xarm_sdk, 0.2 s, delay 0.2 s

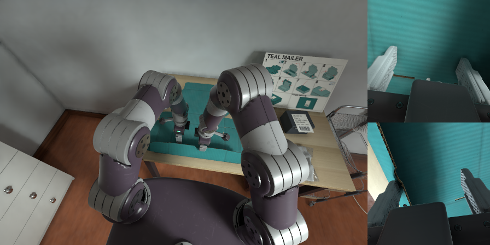R 396 -21 816, 21 1 -98, 98 2 21, 94. L 442 101 755, 0 0 -100, -100 -2 0, 93. Base. Camera 10 11 1534, 54 9 -83, 17 -99 0
right.set_servo_cartesian([395.5, -21.4, 816.0, 168.0, -0.4, 91.0])
right.set_gripper_position(850)
left.set_servo_cartesian([442.2, 100.7, 754.9, -179.9, 0.0, -88.7])
left.set_gripper_position(843)
base.move(0.0, 0.0, 0.0)

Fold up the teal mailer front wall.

right.set_servo_cartesian([416.6, -19.7, 800.0, 169.5, -0.2, 91.0])
left.set_servo_cartesian([439.4, 102.2, 747.1, -180.5, 0.3, -89.0])
left.set_gripper_position(850)
